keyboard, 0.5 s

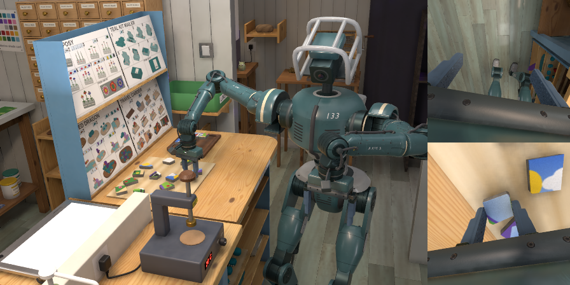R -141 844 1668, 0 100 0, -82 0 57, 42. L 280 676 1045, 0 100 0, -82 0 57, 110. Base. Camera 886, -2 39 92, 100 5 0

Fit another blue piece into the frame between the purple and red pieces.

R> a2 r32 w66 e26 x2
